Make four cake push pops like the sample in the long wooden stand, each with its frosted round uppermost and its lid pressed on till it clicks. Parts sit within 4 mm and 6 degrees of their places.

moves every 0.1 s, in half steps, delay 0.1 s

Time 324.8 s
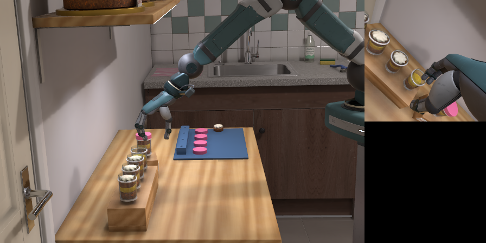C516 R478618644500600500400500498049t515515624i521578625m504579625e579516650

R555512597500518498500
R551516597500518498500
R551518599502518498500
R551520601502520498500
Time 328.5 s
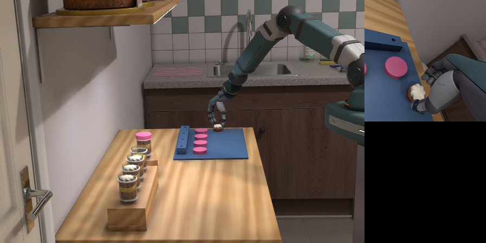C516 R534650792500600500442500581049t515515624i521578625m504579625e593541715

R500510500
R500510500
R500510500
R500510500
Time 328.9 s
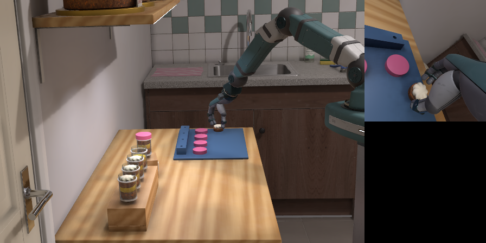C516 R534653792500600500442500581049t515515624i521578625m504579625e593543716

R500510500
R500510500
R500508500
R500508500
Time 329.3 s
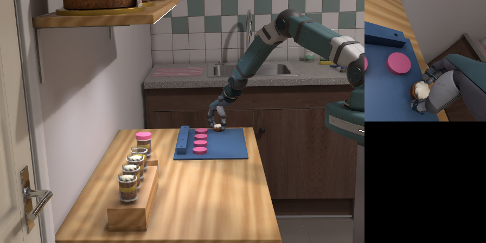C516 R534655792500600500442500581049t515515624i521578625m504579625e592544716

hold
hold
Rt500505500i500495500m500494500
Rm500489500
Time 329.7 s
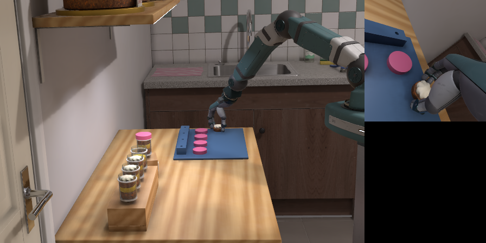C516 R534656792500600500442500581049t515515624i521578625m504579625e592545717

Rt500505500m500495500
Rt500504500i501495500m500494500
Rt500504500i501495500
Rt500504500
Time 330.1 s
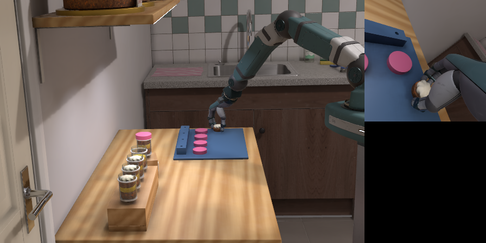C516 R534656792500600500442500581038t515519624i521573625m504572626e592545717

Rt500503499i500500499m501499499
Rt500506499i499498500m501498499
hold
Rt500507499i500496500m500496499
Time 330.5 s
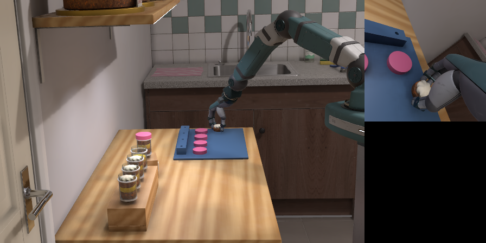C516 R534656792500600500442500581035t515521624i521571625m504571625e592545717

Ri500496499
Rt500504499i500497499
hold
R500496498
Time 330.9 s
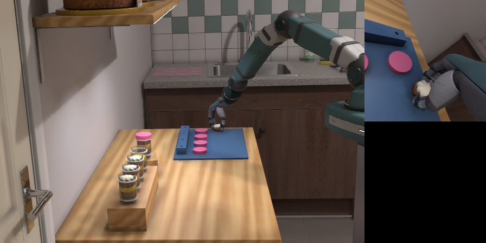C516 R534656792500600500442500581033t515522624i521570625m504570625e592545717

R498476490i500499500m500498500
R492454476500498500500
R481448448500492500500
R471452422500488500500
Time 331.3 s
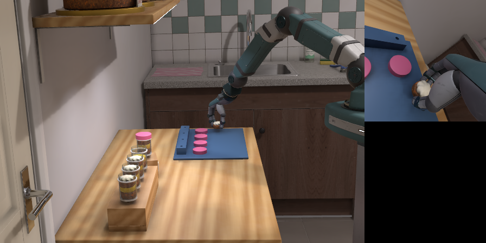C516 R533651789500600500441500581033t515522624i521570625m504570626e593540714

R465462406500486500500t500504500i500497500m500497499
R465470402500484500500t500505500
R463472401500484500500t501506500i500496499
R461472401498484500500t501507499m500496499
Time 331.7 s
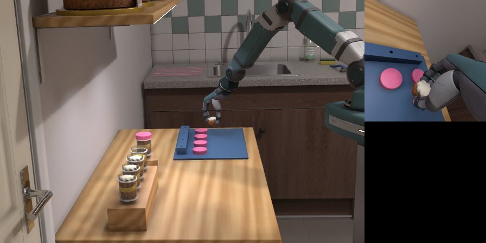C516 R527642771500600501433499574032t515522624i521569626m504569626e591528704

R459472401498482498500i500496499
R457474401500482498500t500507499
R457474401500482500500
R457472401500482500500
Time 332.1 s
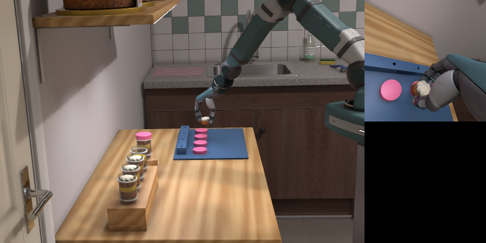C516 R519636749500600500424500564030t516523624i521569625m504568625e590520693

R457472401498480500500
R455472399498480500500
R453472401498480500500
R455472401500480500500
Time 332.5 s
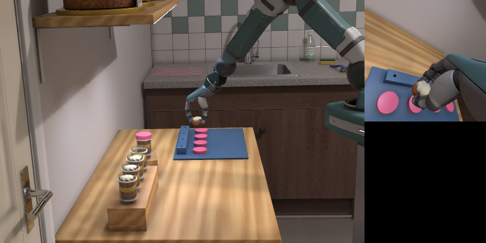C516 R510630728500600500415500553030t516523624i521568625m504568625e589515683

R453472403500480500500
R451472403498480500500t500505499
R449472401498480500500
R451472401500480500500t500504500i500498500m500498500
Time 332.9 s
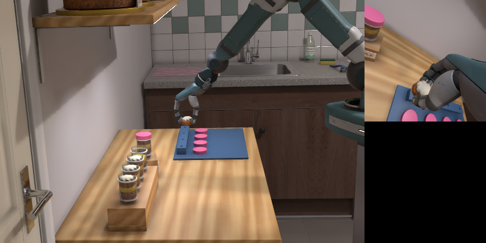C516 R500624707500600500408500539029t516523624i521568625m504568625e588512674

R453474403500480500500t500504499
R451474403500480500500
R449480401500480500500t500503499i500499499m500498499
R447488401498482500500
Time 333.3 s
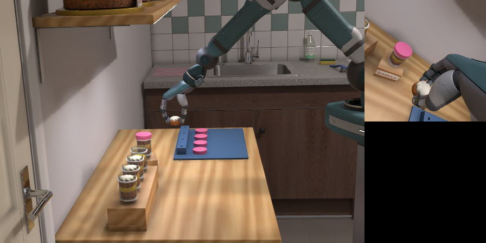C516 R490618686500600500403500524030t516523624i521568625m504568626e586511666

R447494401498482500500t499502500
R447498403500482502500t500505499i500498500
R447502403500482502500t500506499i500497500
R445502403500484500500t500507499
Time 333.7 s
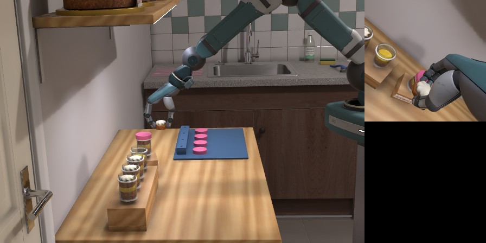C516 R478616665500600500401500510030t515523624i521568625m504568625e580515658

R445504407500484500500m500497499
R449506413500486502500i500497499
R461508433500490502500
R475510454500494500500t500505499
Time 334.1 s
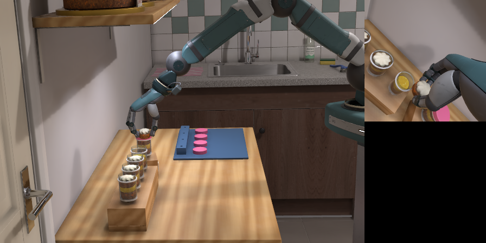C516 R467617646500600500400500498029t515524624i521568625m504568625e573522651

R488508476t500504499i500498500
hold
R500498496500500502500
hold
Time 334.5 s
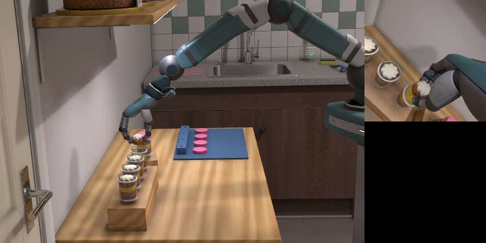C516 R463619639501600500400501495030t515523624i522568625m504568625e570526649

R500502500
R500508502
R500516502
R500518500
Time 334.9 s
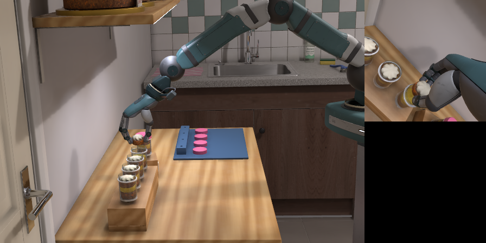C516 R463620639500600500400500495030t515523624i522568625m504568625e570526649

R500516500t500503500i500499500m500498500
R500510500t500501500m500499500
Rt500499500i500501500m500501500
Rt500497500i500503500m500503500
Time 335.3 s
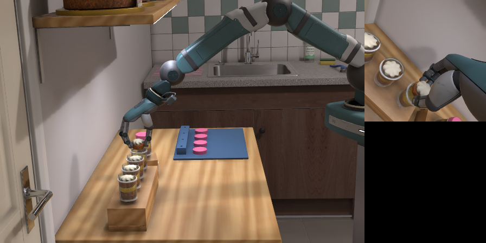C516 R463623639500600500400500495030t515523624i522568625m504568626e569527649

Rt500495500i500506500m500506500
Rt500491500i500510500m500512500
Rt500494500m500512499
Rt500497500m500508500
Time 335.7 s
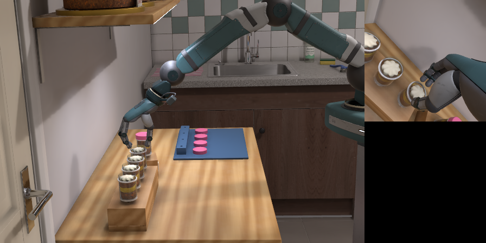C516 R463623639500600500400500495041t515518624i522574626m504574625e569527649

Rm500501500
Rm500498500
hold
hold
R510482516500502500500t500496500i499504500m500503500
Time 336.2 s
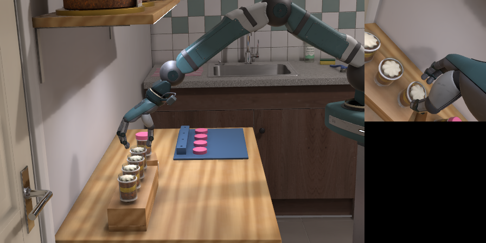C516 R463623639500600500400500495049t515515624i522579625m504580625e569527649

R523466536500506500500
R539470559500510500500
R549484581500514500500i500501500
R555492593500516500500
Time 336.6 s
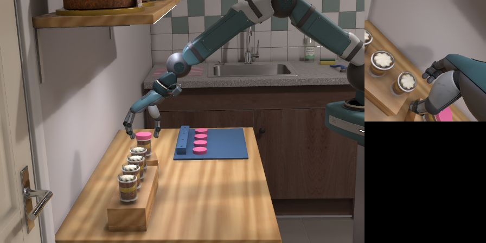C516 R469618649500600500400500500056t515511624i521583625m504582625e573522652

R557496597500518498500
R557498597500518498500
R557502597500518500500
R557512597500518500500
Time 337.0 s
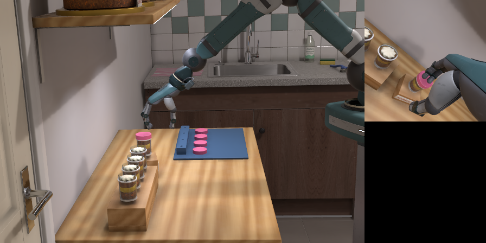C516 R481617669500600500401500514056t515511624i521583625m504582625e581514659

R557522595500518498500
R553536591500518498500
R551548587500518500500
R551556587500518500500
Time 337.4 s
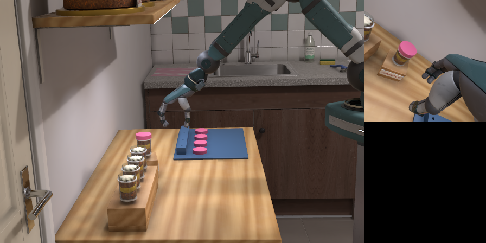C516 R493623689500600500404500528056t515511624i521583625m504582625e585512666

R551556587502518500500
R551556585502518500500
R551556585500518498500
R549558581500518498500
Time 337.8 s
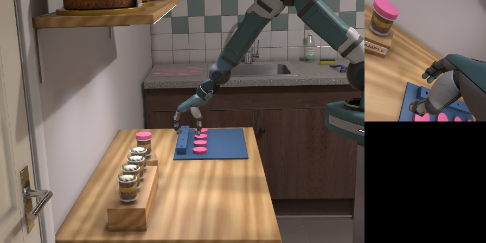C516 R504635707500600500409500541056t515511624i521583625m504582625e584515675

R545560575500516500500
R533556554502512500500
R520548532502506500500
R510528516
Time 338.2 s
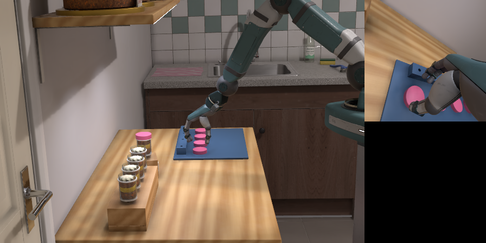C516 R512648721500600500413500550057t515511624i521583625m504582625e582521684

R504510506
hold
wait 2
R500502500
R500508500
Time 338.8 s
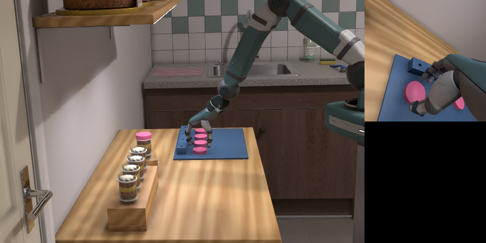C516 R513650722500600500414500550057t515511624i521583625m504582625e581524686

R500510500
R498510500
R500510500
R500510498
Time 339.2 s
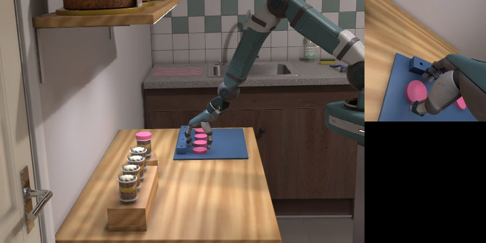C516 R512652722500600500414500550057t515511624i521583625m504582625e580525687

R500510500
R500510500
R500510500
R500510500
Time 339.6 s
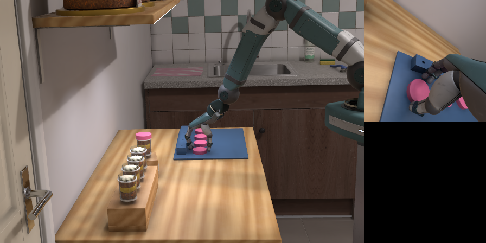C516 R512654722500600500414500550057t515511624i521583625m504582625e579527687

hold
R500502500
Rt500505500i500495500m500495500
hold
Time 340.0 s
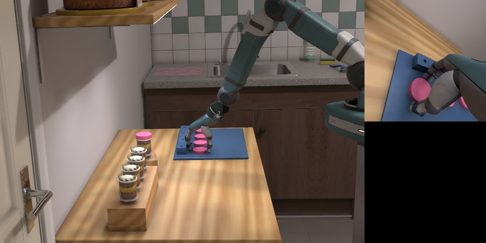C516 R512656722500600500414500550057t515511624i521583625m504582625e578528687

Rt500505500i500495500
Rt500504500i500495500m500496500
Rt500503500i500498500m500499500
Rt500507499i500496499
Rt501508499m500499499
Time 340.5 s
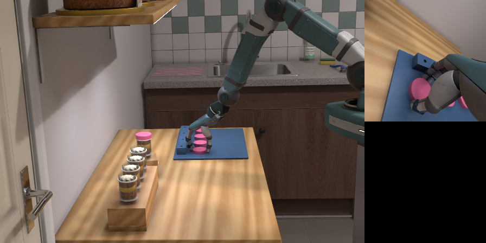C516 R512656722500600500414500550048t515514625i521577626m504577625e578528687

Rt501509499i500495499m500497499
hold
Ri500494500
hold
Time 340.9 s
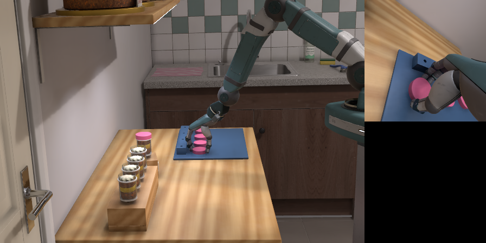C516 R512656722500600500414500550047t515516624i521578625m504578625e578528687

R500496498
R500474496
R496450488500498500500
R487438464500492500500
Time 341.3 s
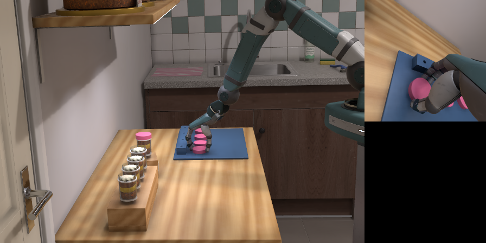C516 R512654722500600500414500550047t515516624i521577626m504578625e579526687

R477436438500488500500
R469448420500484500500
R465460408500480500500
R463466405500480498500
